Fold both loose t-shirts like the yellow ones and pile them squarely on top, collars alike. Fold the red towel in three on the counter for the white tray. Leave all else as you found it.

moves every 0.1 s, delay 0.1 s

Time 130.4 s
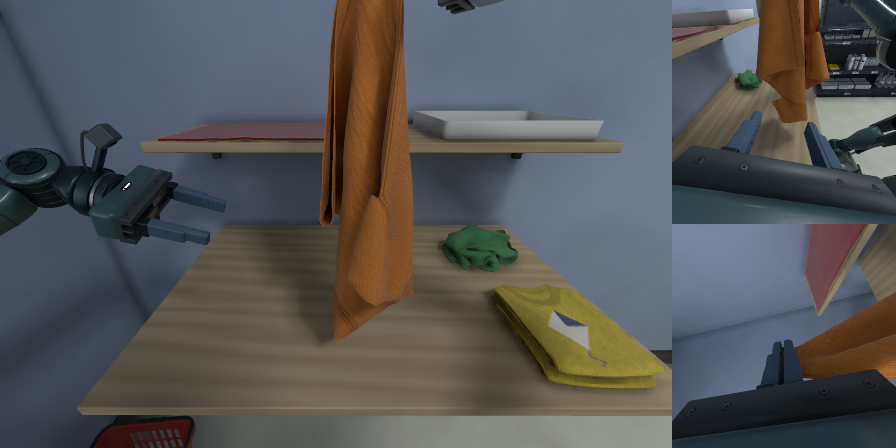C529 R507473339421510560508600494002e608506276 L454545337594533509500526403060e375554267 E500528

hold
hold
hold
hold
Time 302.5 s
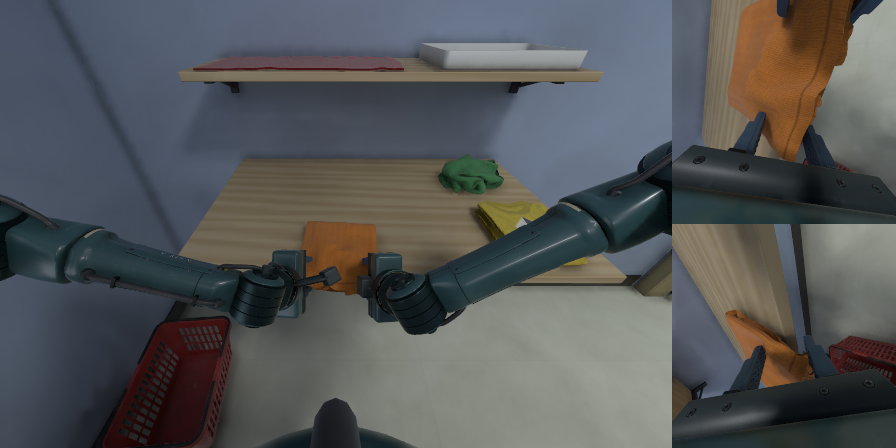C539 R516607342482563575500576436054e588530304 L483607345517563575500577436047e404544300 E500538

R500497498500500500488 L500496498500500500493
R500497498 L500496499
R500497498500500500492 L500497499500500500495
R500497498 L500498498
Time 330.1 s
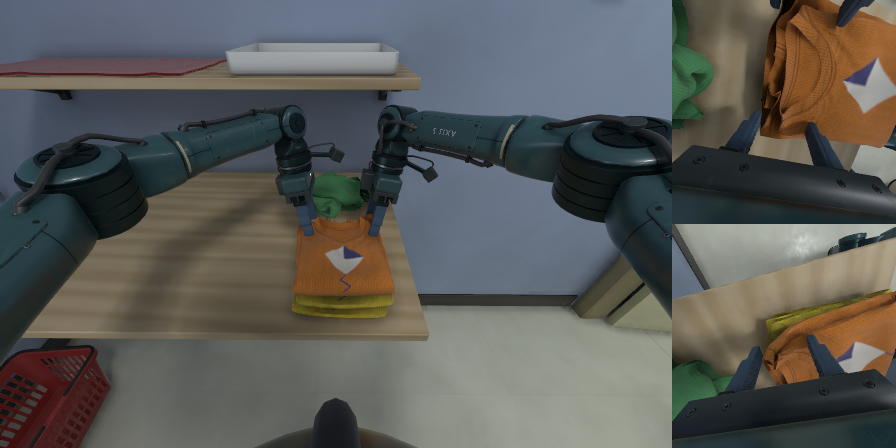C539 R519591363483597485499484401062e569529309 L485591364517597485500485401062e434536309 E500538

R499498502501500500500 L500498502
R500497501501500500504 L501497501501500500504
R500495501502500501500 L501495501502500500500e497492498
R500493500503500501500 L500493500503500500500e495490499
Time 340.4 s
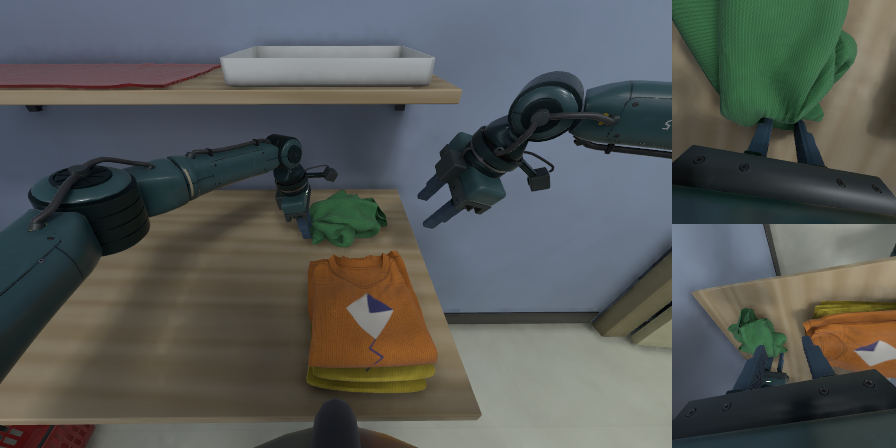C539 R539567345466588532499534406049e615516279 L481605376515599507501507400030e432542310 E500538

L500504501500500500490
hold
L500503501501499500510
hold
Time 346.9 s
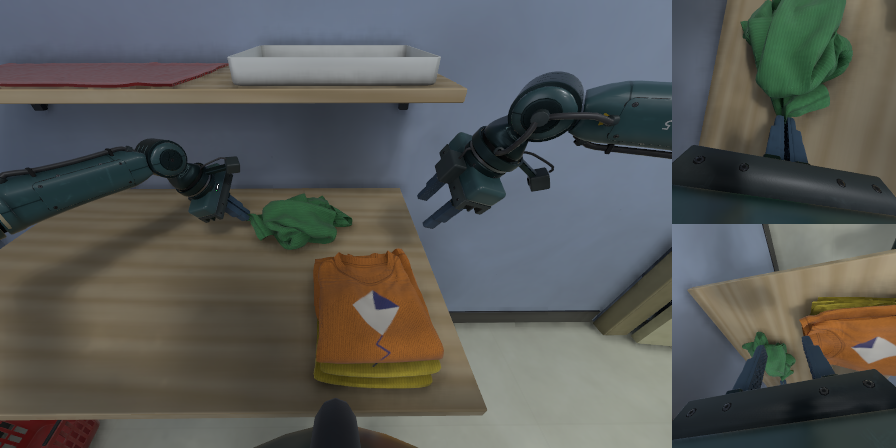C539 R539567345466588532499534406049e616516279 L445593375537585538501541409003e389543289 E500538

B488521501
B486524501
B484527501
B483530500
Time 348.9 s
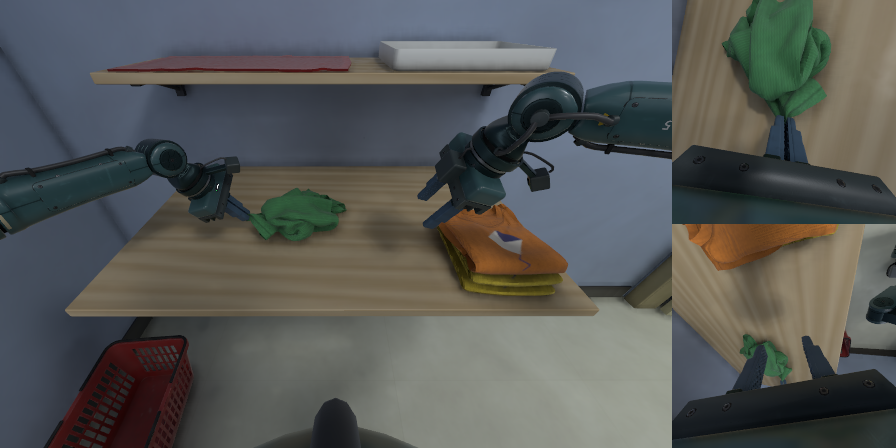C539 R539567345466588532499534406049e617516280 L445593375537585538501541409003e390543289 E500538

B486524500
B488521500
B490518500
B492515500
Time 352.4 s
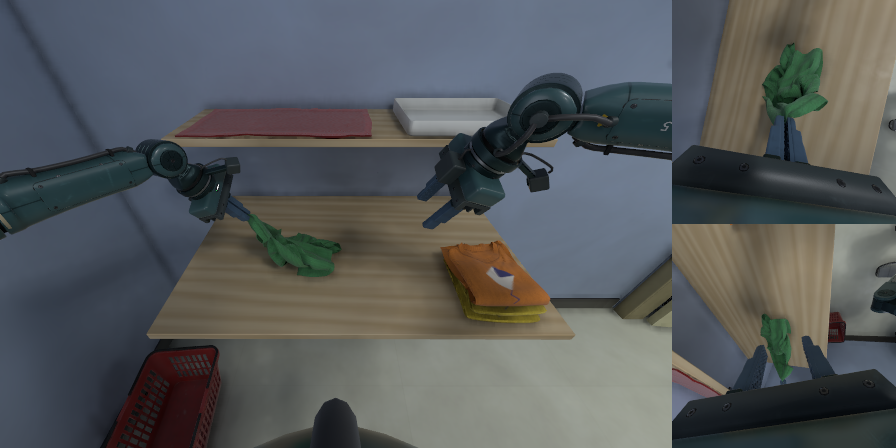C539 R539568345466588532499534406049e615516279 L445593375537585538501541409003e389542288 E500538

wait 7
L500495499
L500490497501500499500
L501484495502501499500
L501479493503501499500
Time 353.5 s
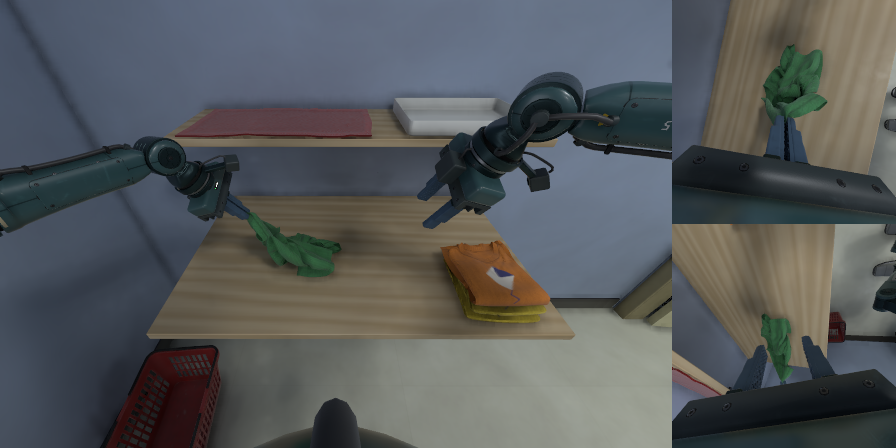C539 R539567345466588532499534406049e615516279 L445591375537584538501541409003e388542287 E500538

L502473492503501499500
L503471491503501498500
L503471491503501498500
L503470491504501498500
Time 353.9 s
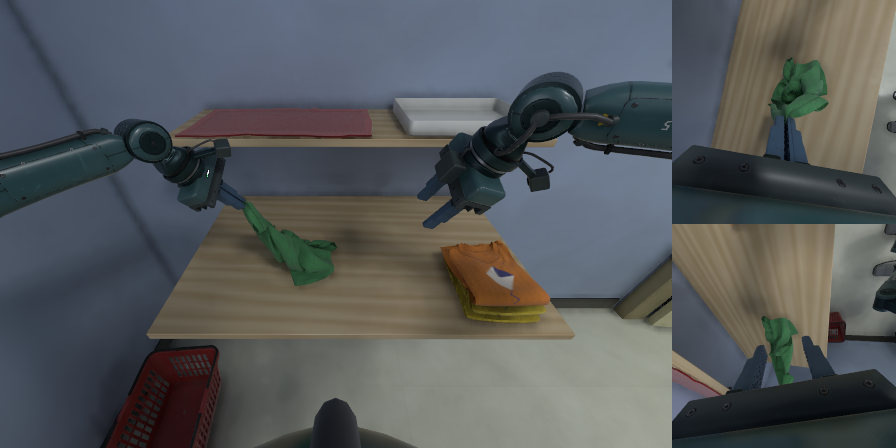C539 R539567345466588532499534406049e615516279 L445581371539582541500545411003e385539284 E500538

L503470492504501499500
L504470492503501499500
L504470492503501498500e496489494
L504470491504502498500
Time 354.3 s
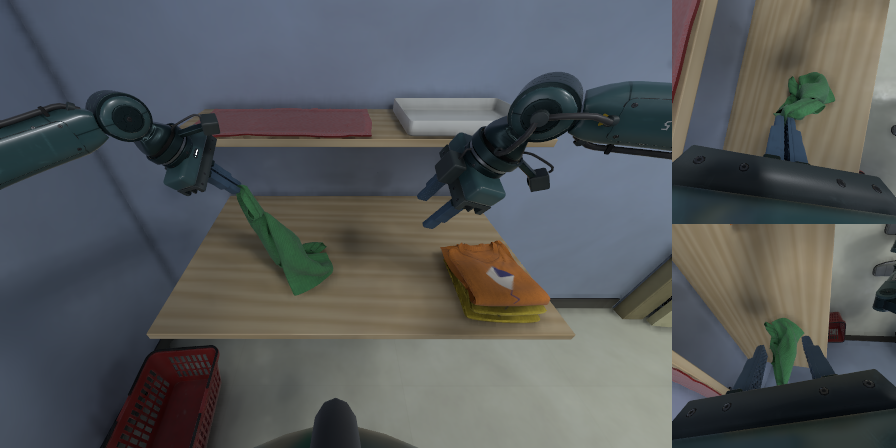C539 R539567345466588532499534406049e615516279 L447568368541579545500549413003e383536281 E500538

L504470491504502498500
L505471492503501499500
L506470493504501499500
L507471492504501498500
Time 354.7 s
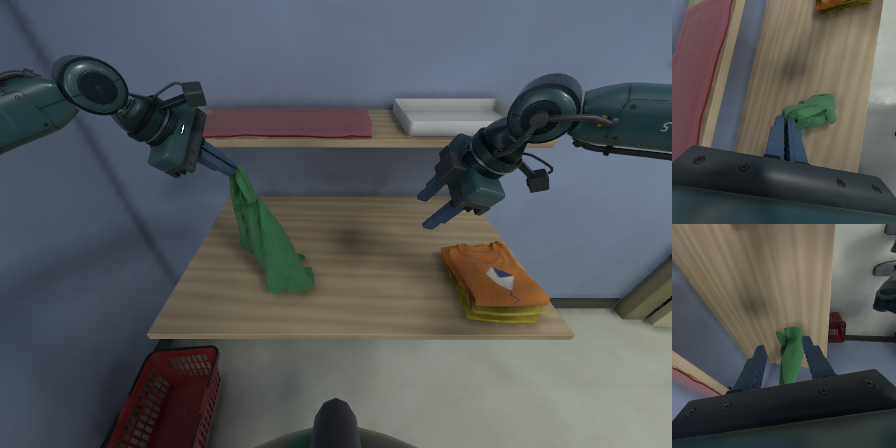C539 R539568345466588532499534406049e615516279 L449555364544576548500554416003e381532279 E500538

L506471492504501498500
L507471492504501498500e500489497
L508470492504501498500
L509471492504501499500
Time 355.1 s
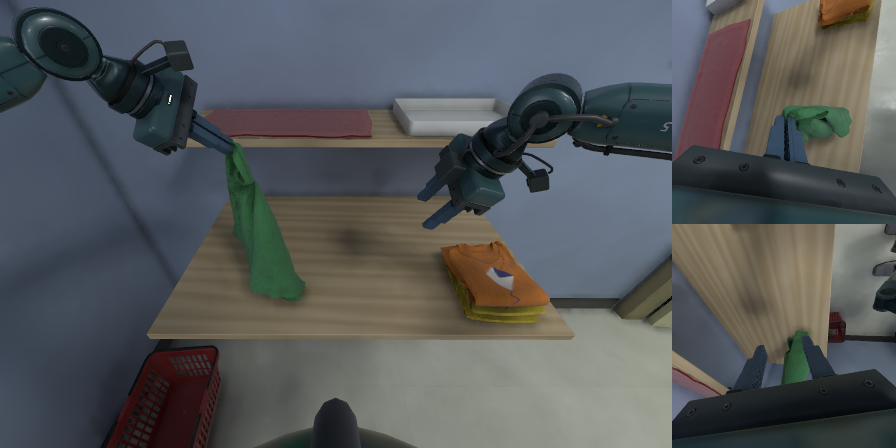C539 R539568345466588532499534406049e615516279 L452543361547571552500559419003e381529278 E500538

L509471493504502499500
L509471493504502498500
L509470493504501498500
L509471493504501499500
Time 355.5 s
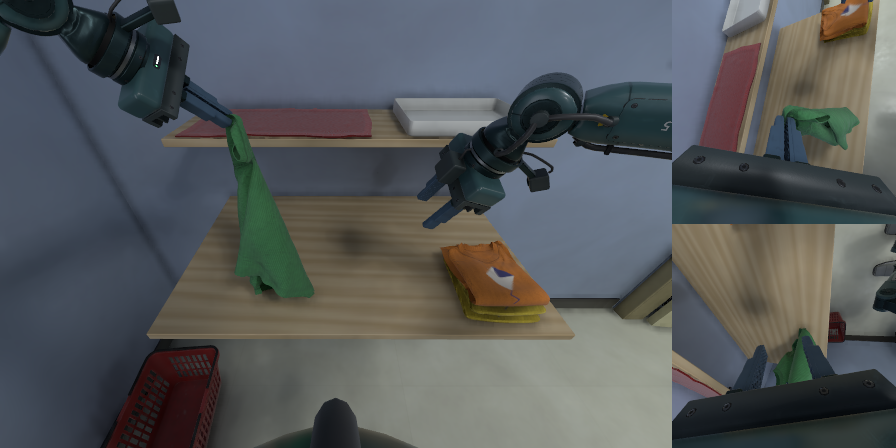C539 R539568345466588532499534406049e615516279 L455530358549567555500563423003e382525278 E500538

L509470493504501499500
L509470493504501498500e505486500
L509470493504501498500
L509470493504501499500
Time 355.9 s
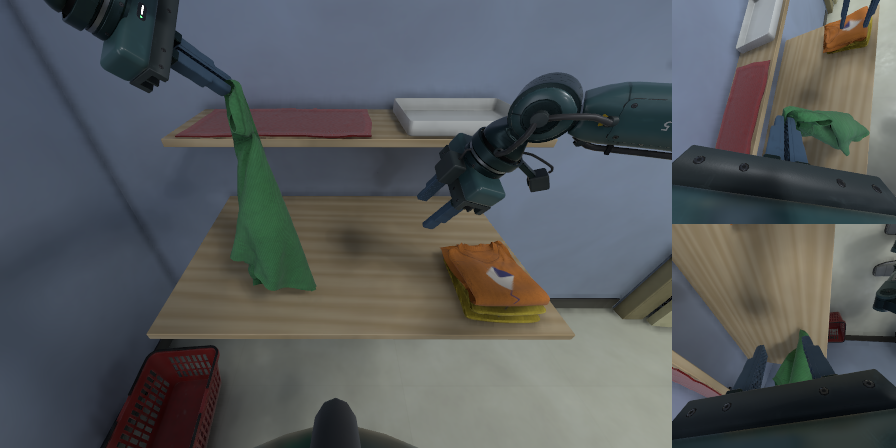C539 R539568345466588532499534406049e615516279 L459517355551563558500568426003e383520278 E500538

L509471493504501499500
L508470494504501498500
L507470494504501498500
L508470494505501499500
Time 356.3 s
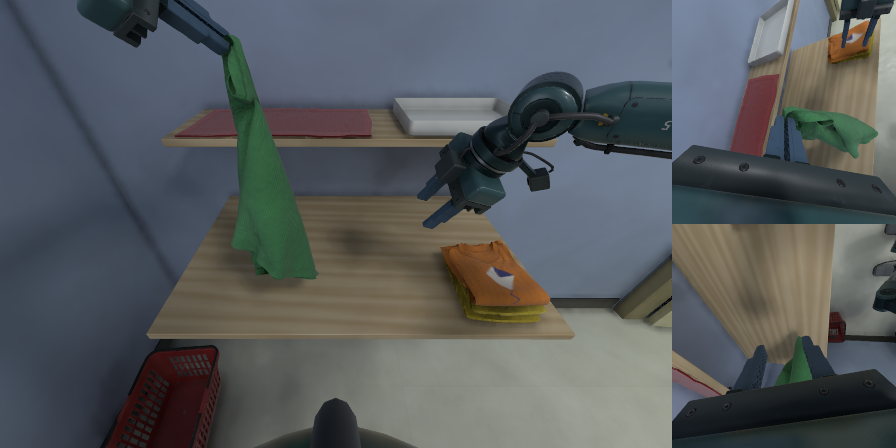C539 R539567345466588532499534406049e615516279 L463504352553559561500572430003e386515279 E500538

L508470494505501499500
L508470493504502499500e508485500
L508470494504502499500e508485499
L508470494504501499500
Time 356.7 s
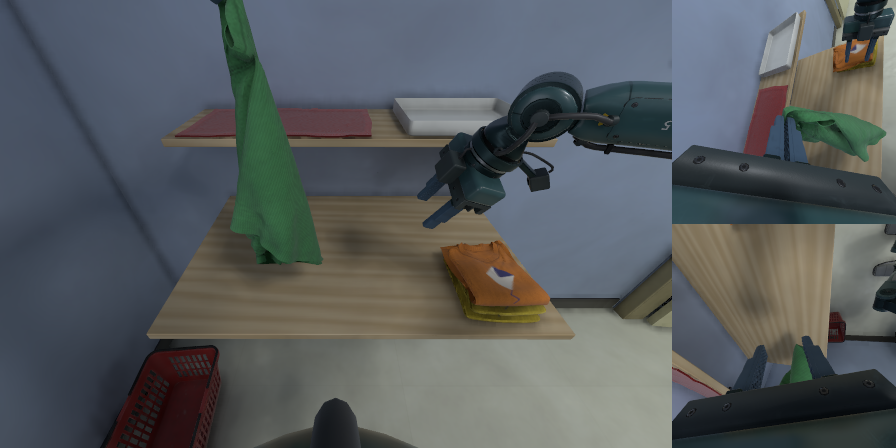C539 R539567345466588532499534406049e615516279 L466492349556554563500576435003e389510280 E500538

L508470494504501498500
L508471494505501499500
L507473495504501499500
L506476496504501499500
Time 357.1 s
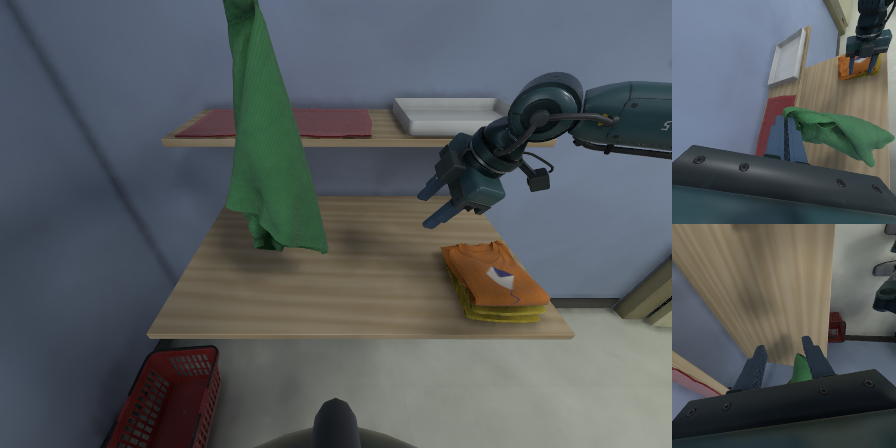C539 R539567345466588532499534406049e615516279 L470479347558550565500580439003e394504280 E500538

L505482497
L503487498502500499500
hold
hold
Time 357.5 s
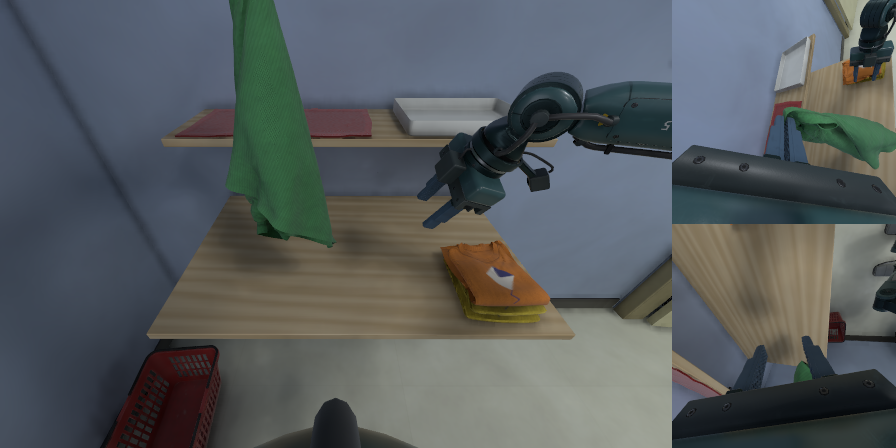C539 R539567345466588532499534406049e615516279 L472471345559547566500582442003e397500281 E500538

L500500500
hold
hold
hold
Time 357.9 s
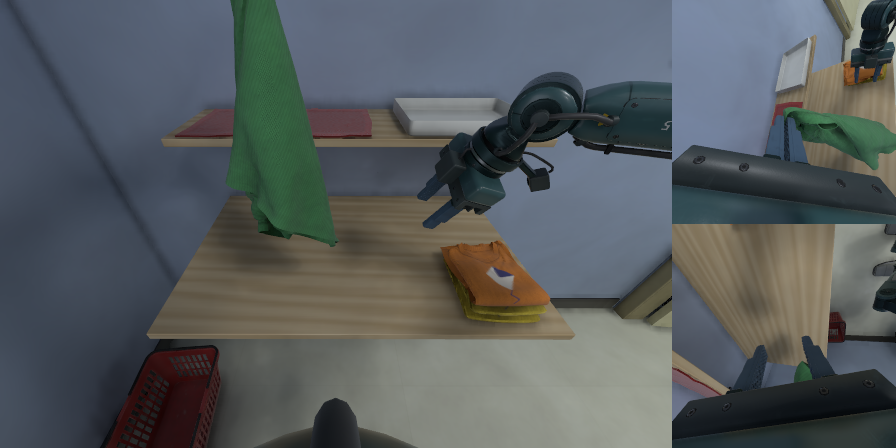C539 R539567345466588532499534406049e615516279 L472470345559546566501582443003e397500281 E500538

E503495
E514477
E527454
E533442
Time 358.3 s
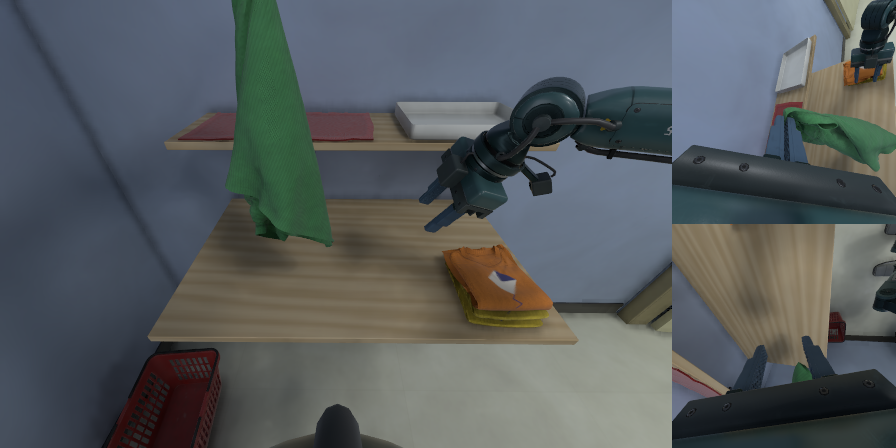C537 R541568344466588533498534406049e616517277 L474471345560546566500582443003e398501282 E501537

E527452
hold
hold
hold
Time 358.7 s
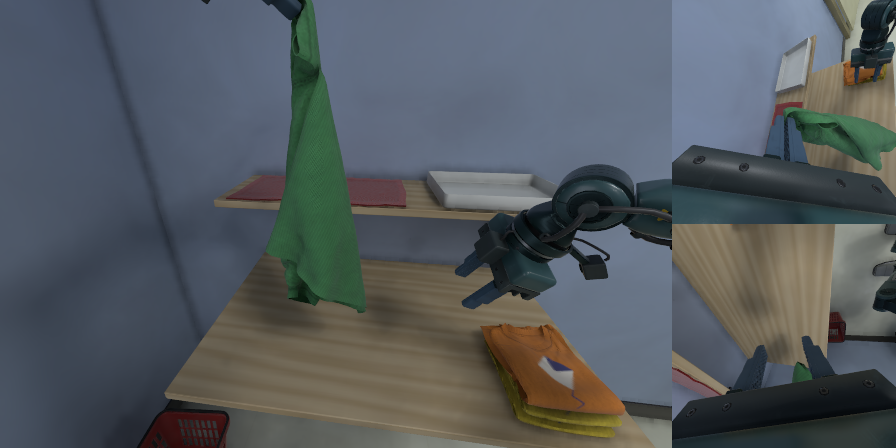C525 R554573337470588537487534407049e621521262 L488476346567546558493582443003e405506292 E507525

hold
hold
hold
hold
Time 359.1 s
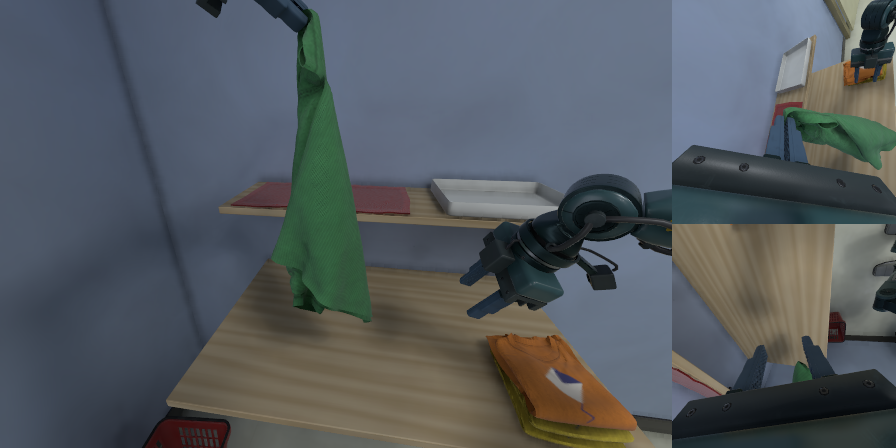C525 R555573336471588537486534407049e621522261 L489476346567546558492582443003e406506293 E508524

hold
hold
hold
hold
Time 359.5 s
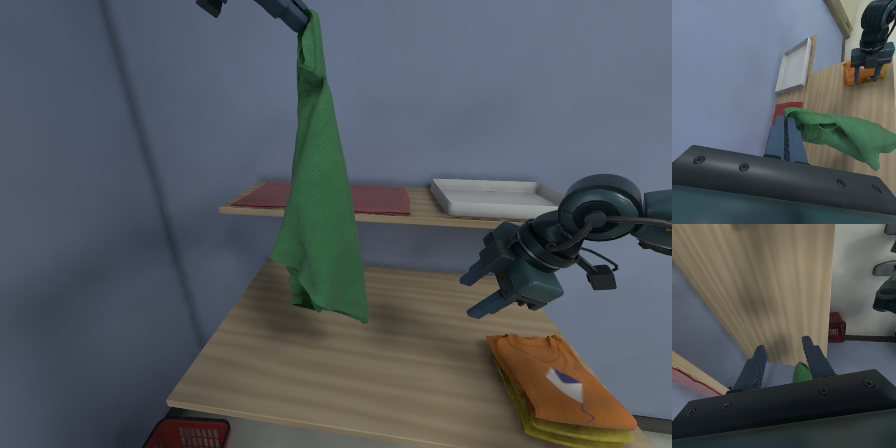C525 R555573336471588537486534407049e621522261 L489476346567546558493582443003e406506293 E508524

hold
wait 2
R499499502500501502500
R498498504500501505500
R497496507499501508500
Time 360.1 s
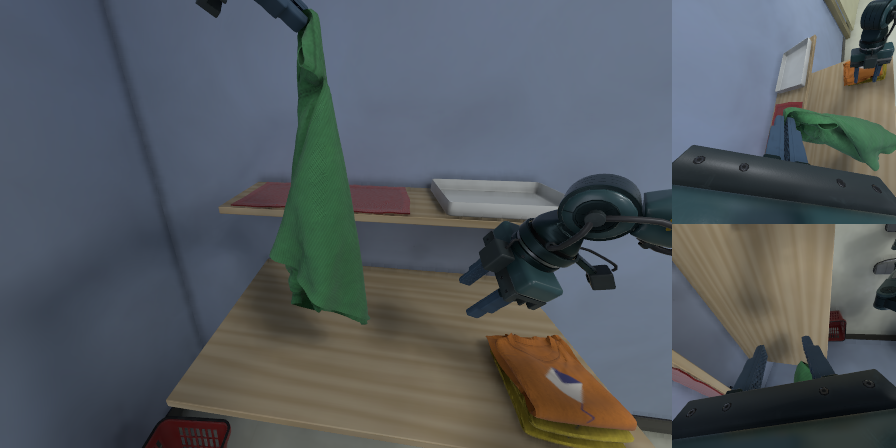C525 R555573337469588537485534407049e621522261 L489476346567546558493582443003e406506293 E508524

R496495509499502511500
R494494510499502513500
R493494511498502515500
R493494512498502516500
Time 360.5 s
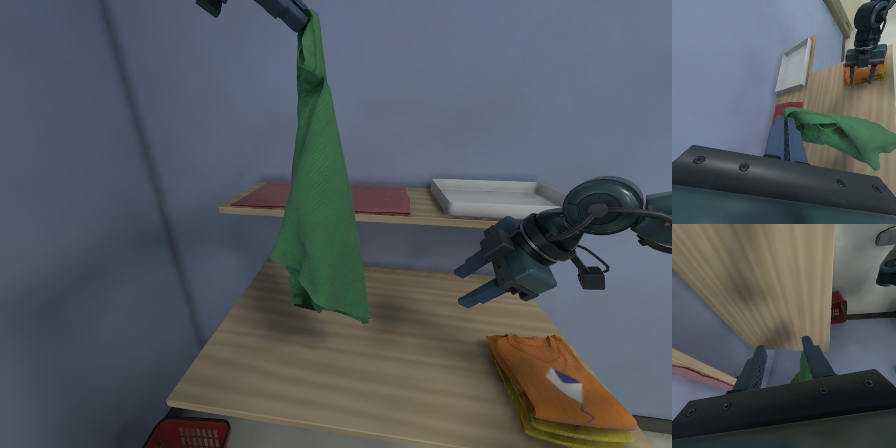C525 R552570341456582536477529407049e622525261 L489476346567546558492582443003e406506293 E508524

R493494511499502516500
R493494510500501516500
R493494509500500515500
R492495510500500515500
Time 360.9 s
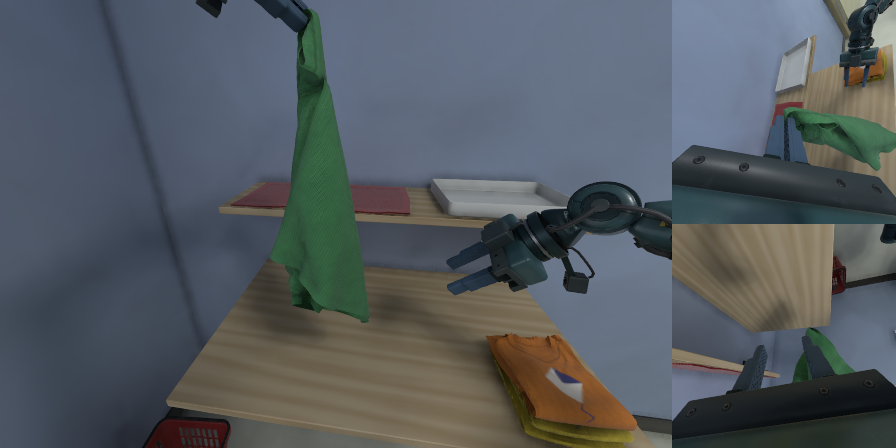C525 R549568346438570536469521407049e623531262 L489476346567546558492582443003e406506293 E508524

R492495509500499515500
R492495508500498515500
R492495508501498515500
R492495508501499515500
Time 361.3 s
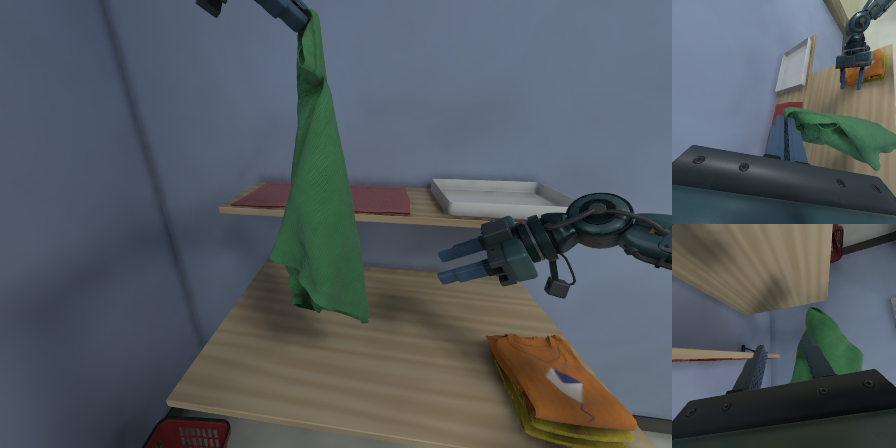C525 R546566349424555534467513406049e623537264 L489476346567546558492582443003e406506293 E508524

R492496507501498515500
R492496507501497515500e497517506
R492496507501497516500e496517507
R492495507501497516500
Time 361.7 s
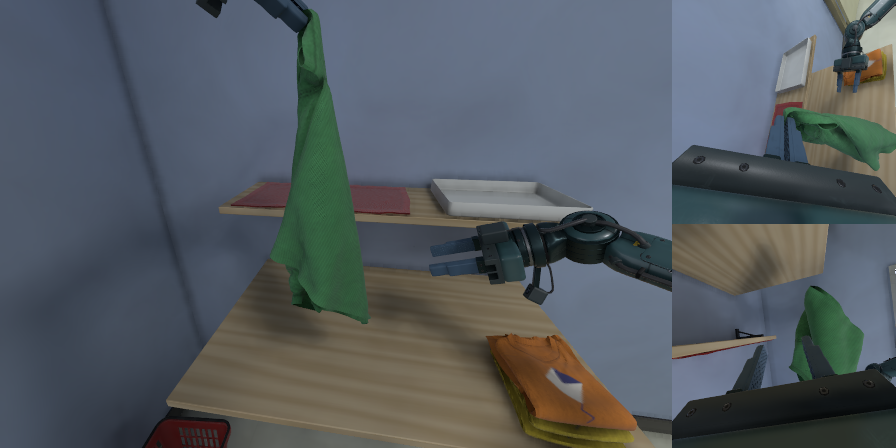C525 R542564352412536532468507406049e622545266 L489476346567546558492582443003e406506293 E508524

R492496506501496515500
R493497505501496514500
R494497504501497512500
R495498503502498509500
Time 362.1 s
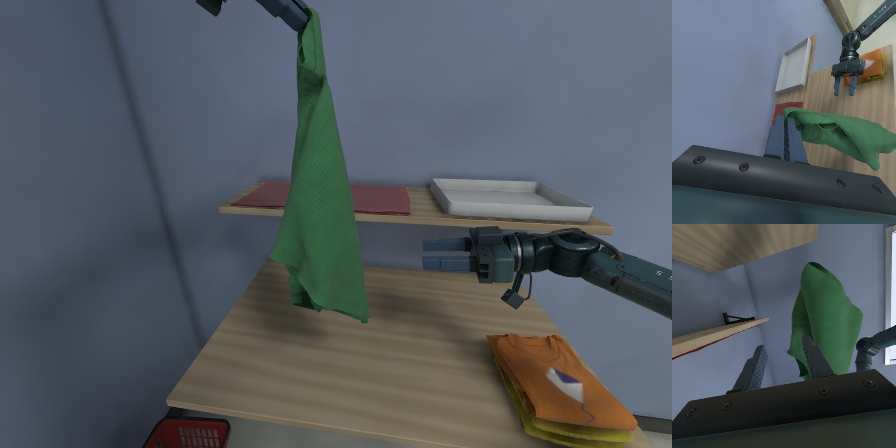C525 R539562355405516528472502404049e620553270 L489476346567546558492582443003e406506293 E508524

R496499502502498506500
R498499501501499503500
hold
hold
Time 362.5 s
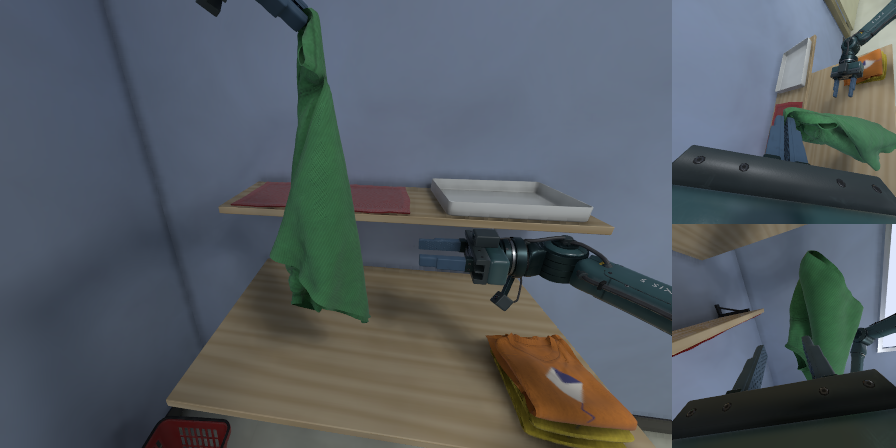C525 R538561356404508526474501403049e618557271 L489476346567546558492582443003e406506293 E508524

hold
R499504499
R499509498499499498500
R498514497499499497500
R497517497499499496500
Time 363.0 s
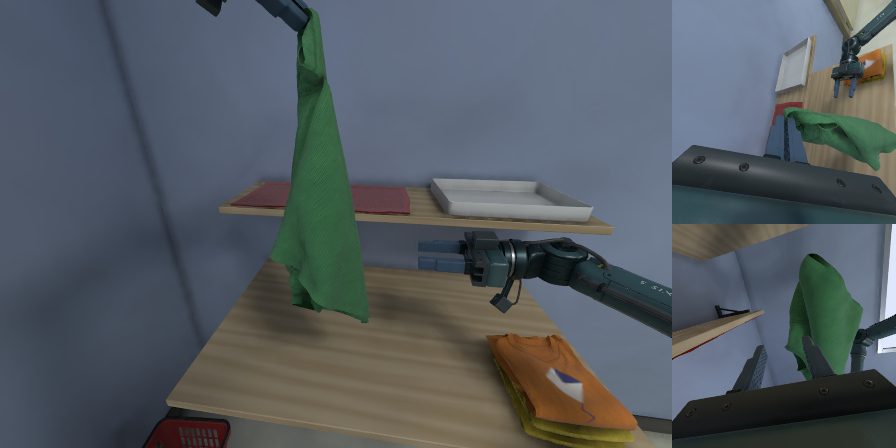C525 R538563355404509526474501403049e618558271 L489476346567546558492582443003e406506293 E508524

R496521496499499496500
R495522495499499496500
R494522494499500496500
R493522494499500496503
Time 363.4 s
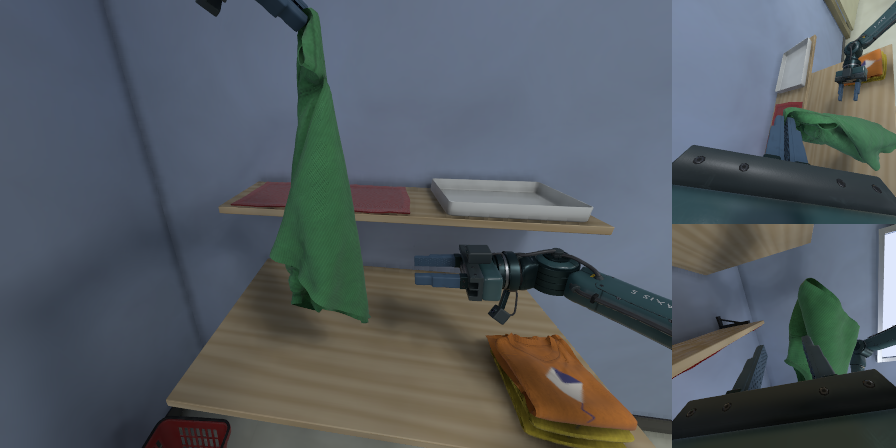C525 R536571354404515524476501403049e618559271 L489476346567546558492582443003e406506293 E508524

R494522494500499497500
R493522493500499498500
R492521493
R491520493e499505499
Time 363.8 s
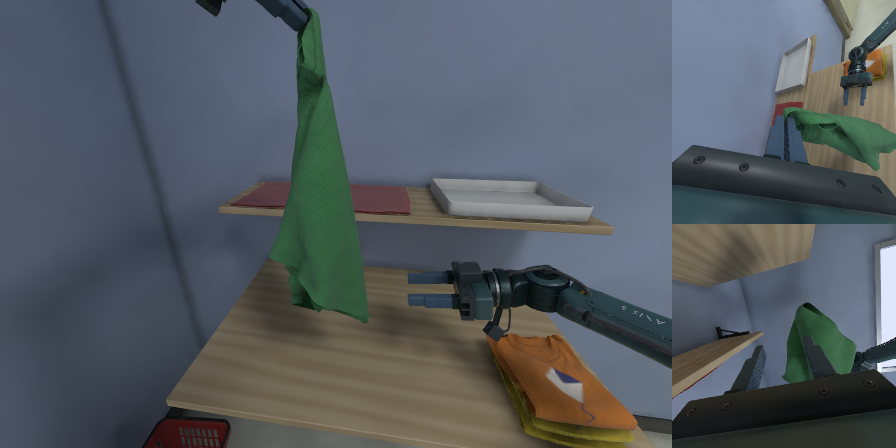C525 R533580351405519523477502403052e617562271 L489476346567546558492582443003e406506293 E508524

R490519492e499505499
R490518492500500499503e499508498
R490517492e499509498
R491513493e499506499
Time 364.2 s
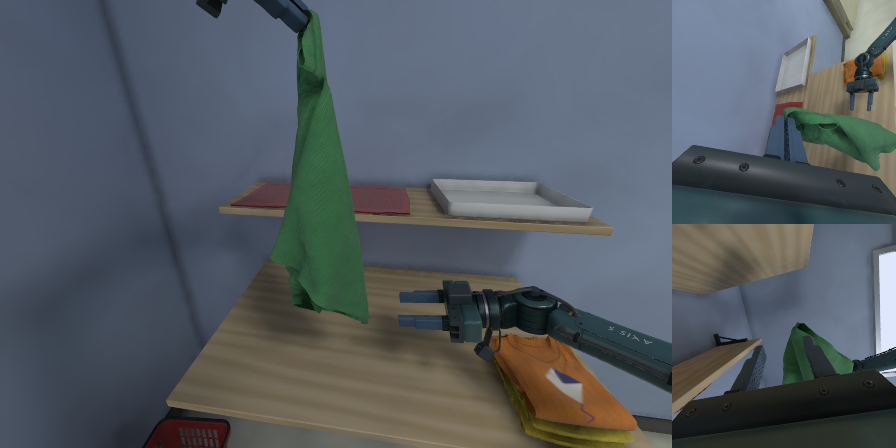C525 R529589348405520523477502403055e617566270 L489476346567546558493582443003e405506293 E508524

R492510494
R495507496
R497504498
hold
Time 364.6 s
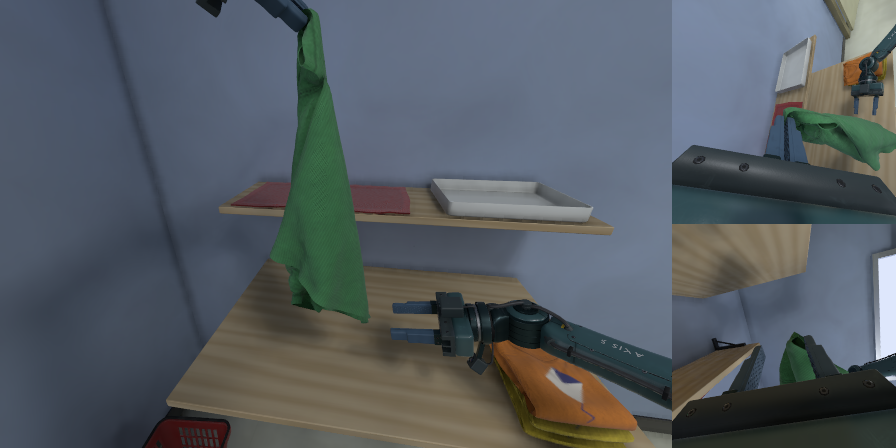C525 R526594345405520523477502403055e617568270 L489476346567546558493582443003e406506293 E508524

hold
hold
R500499500500498501500
R499498501499496502504
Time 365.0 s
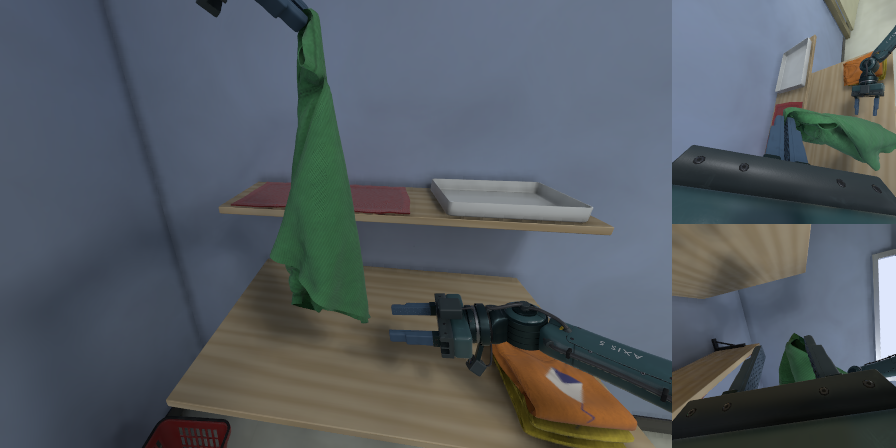C525 R526594345405520523477502403055e616568270 L489476346567546558492582443003e406506293 E508524

R497497501499493503500
R495496501499490503507
R493496500499489504500
R492496501499489504508
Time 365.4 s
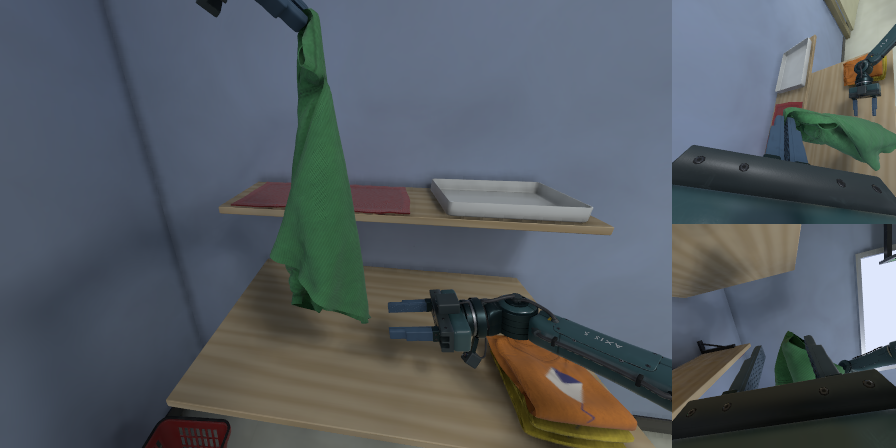C525 R524592345402516511488500401055e613569273 L489476346567546558492582443003e406506293 E508524

R491497501499490504500
R490496501499491503500
R490497501499492503500
R489497501499494503500
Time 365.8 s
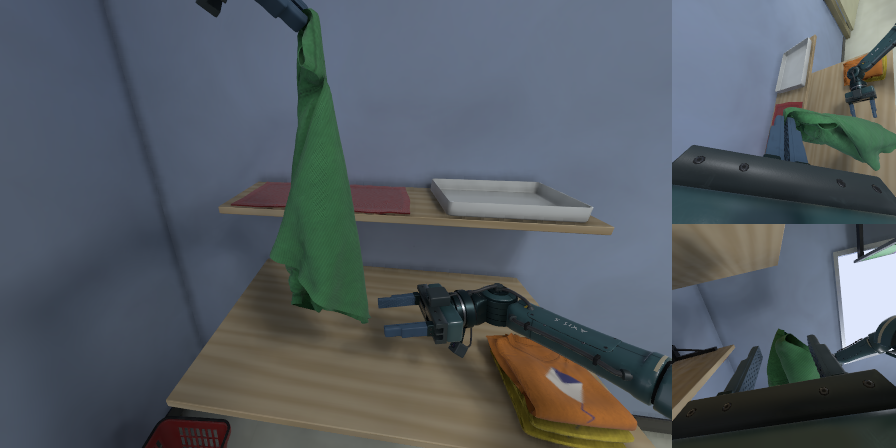C525 R520591346401511497503498400063e606571280 L489476346567546558493582443003e406506293 E508524

R488498500500495502500
R486499499500495502500
R485499499500496502500
R484499497500497502500
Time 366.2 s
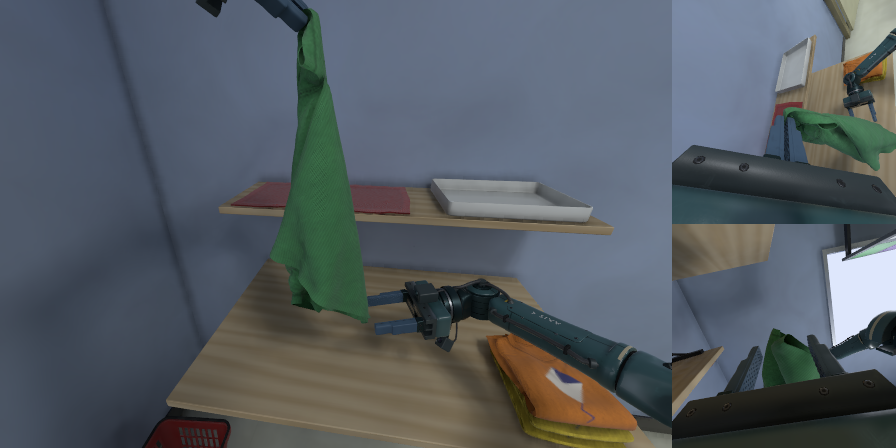C525 R515590346401507489511498401063e600572284 L489476346567546558492582443003e406506293 E508524

R485499497500498501500
R487500497
R489500498500499500500
R492500498
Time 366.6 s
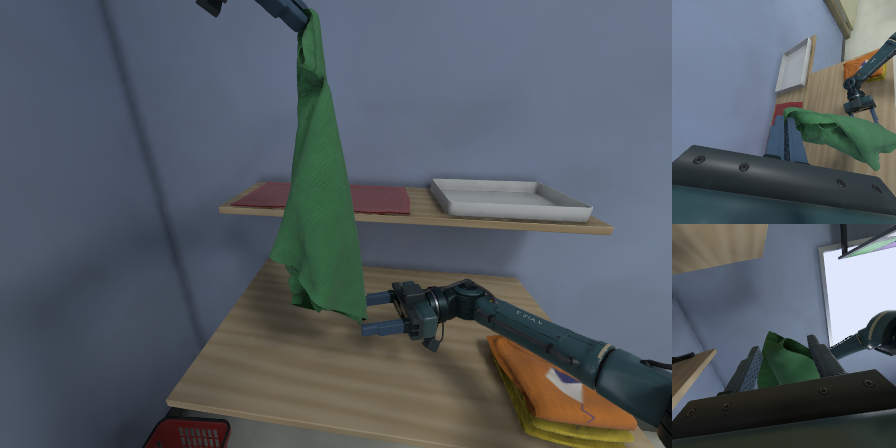C525 R509590345401506486514498401063e596573286 L489476346567546558492582443003e406506293 E508524

hold
hold
R500500500
hold
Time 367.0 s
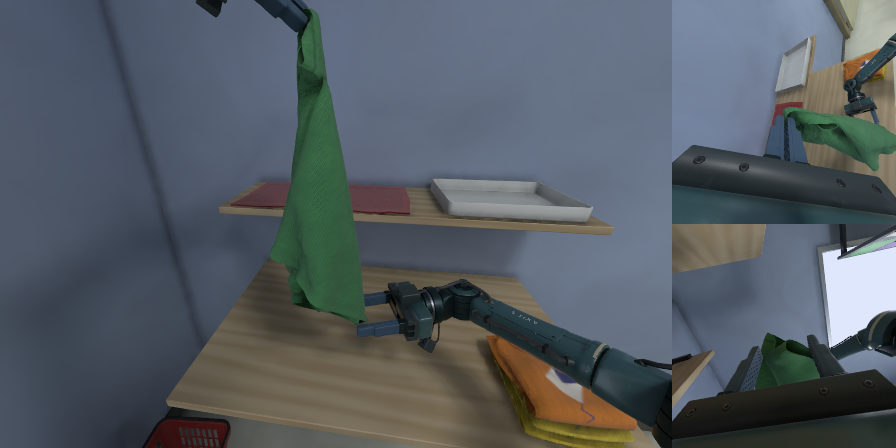C525 R507590344401506486514498401063e595573286 L489476346567546558492582443003e406506293 E508524

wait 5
R497501499
R493502497
R492502497500500501500
R494501497
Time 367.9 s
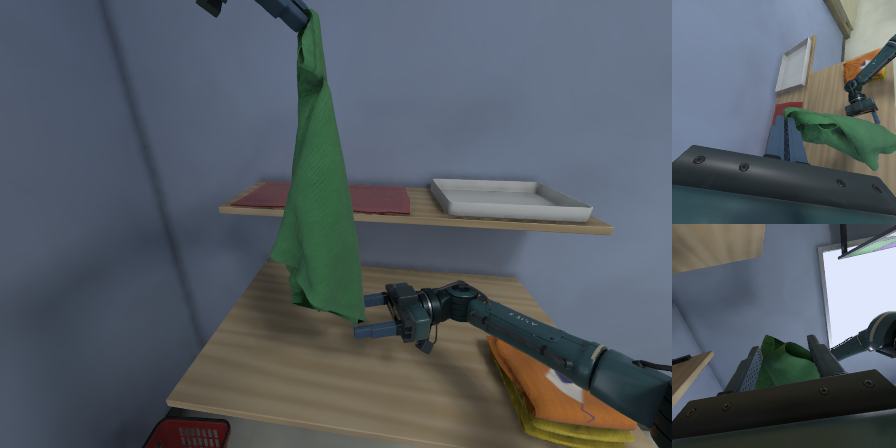C525 R506590344401506486514498401063e595574286 L489476346567546558492582443003e406506293 E508524

R496501499
hold
hold
hold
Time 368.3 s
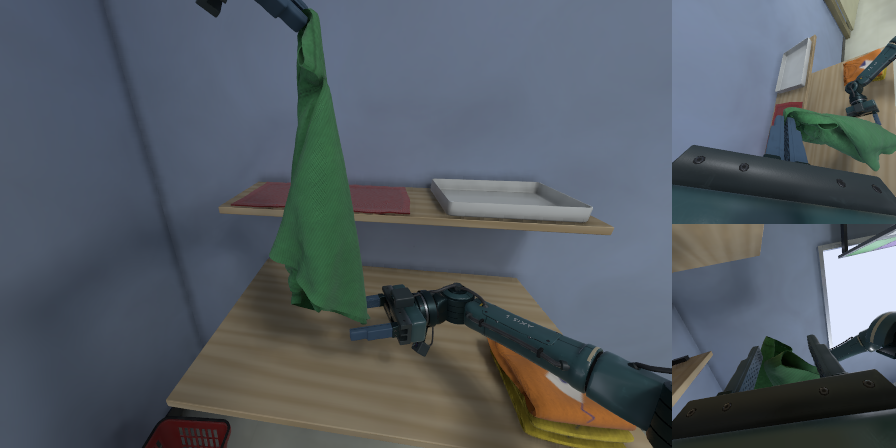C525 R504591343401505486514498401063e594574286 L489476346567546558493582443003e406506293 E508524

R500500499
R499500499501500500493
hold
R500500500500500500500
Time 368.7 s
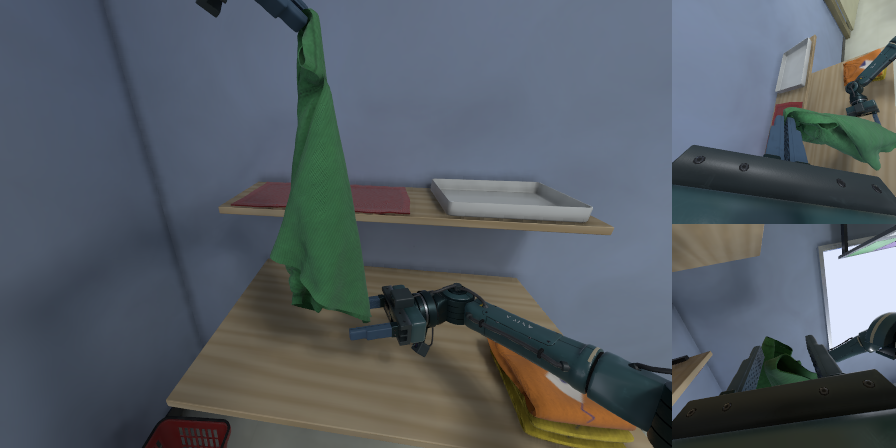C525 R504591343401505486514499401056e594574286 L489476346567546558492582443003e406506293 E508524

hold
R500500500500500500489
hold
hold
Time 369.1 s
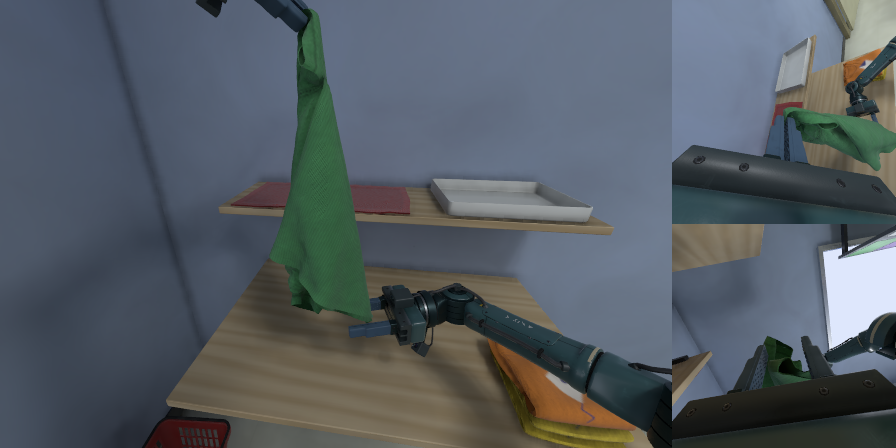C525 R504591343401505486514499401045e594574286 L489476346567546558492582443003e406506293 E508524

hold
R500500500500500500490
R500500500500500500490
R500500500500500500493
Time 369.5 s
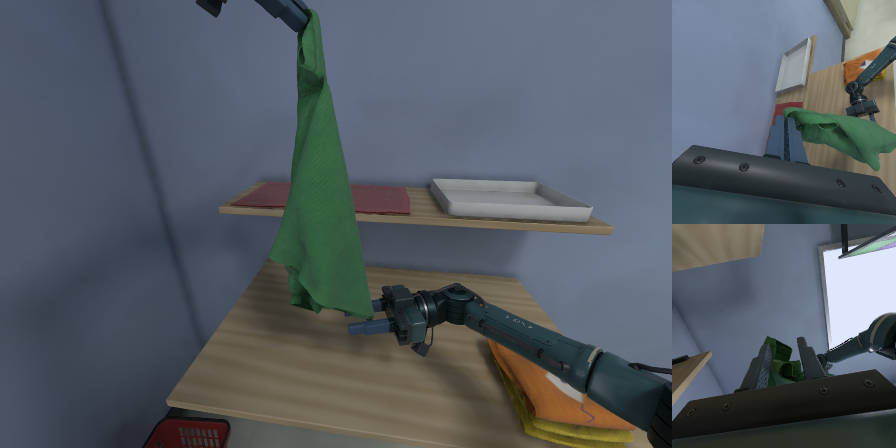C525 R504591343401505486514499401035e594574286 L489476346567546558492582443003e406506293 E508524

hold
hold
hold
R500500500500500500490
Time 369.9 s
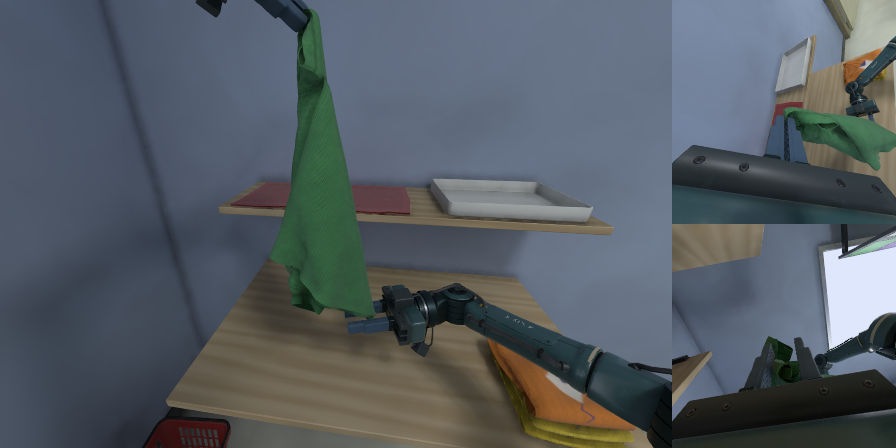C525 R504591343401505486514499401029e594574286 L489476346567546558492582443003e406506293 E508524

hold
R500500500500500500497
hold
R500500500500500500491
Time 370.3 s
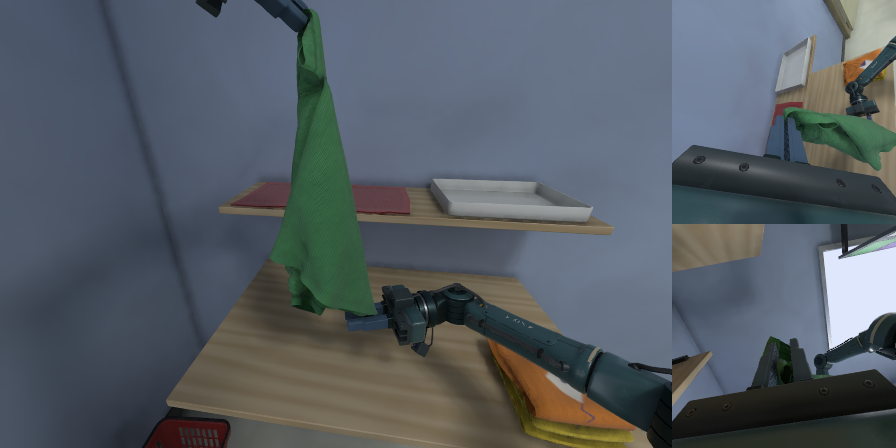C525 R504591343401505486514499401018e594574286 L489476346567546558492582443003e406506293 E508524

hold
R500500500500500500497
hold
R500500500500500500505
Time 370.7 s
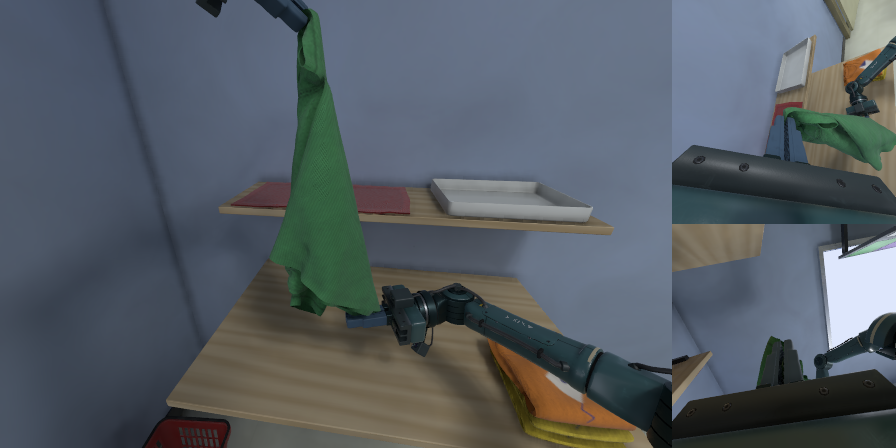C525 R504591343401505486514499401003e594574286 L489476346567546558492582443003e406506293 E508524

hold
R500500500500500500495
hold
hold
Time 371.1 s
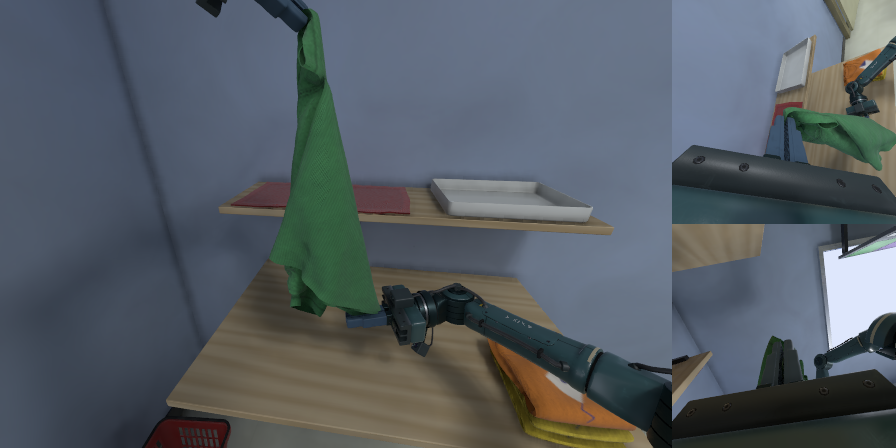C525 R504591343401505486514499401002e594574286 L489476346567546558492582443003e406506293 E508524

hold
hold
hold
hold
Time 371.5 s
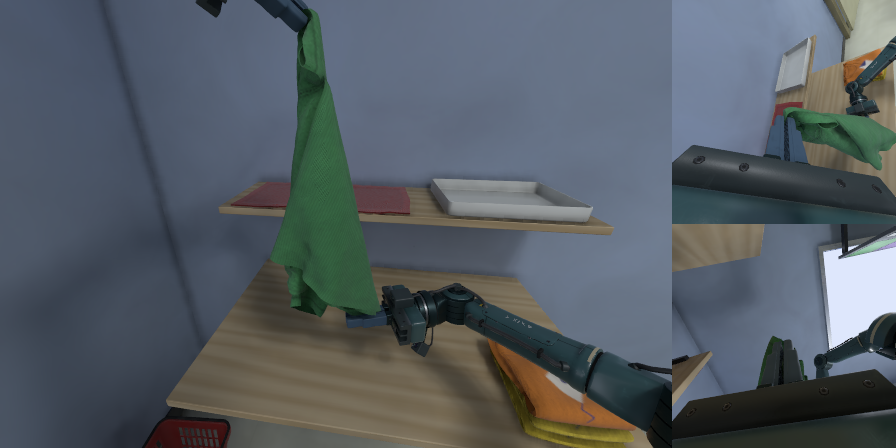C525 R504591343401505486514499401002e594574286 L489476346567546558492582443003e406506293 E508524

hold
hold
hold
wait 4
R502496500500501498500e506492499 L497501500
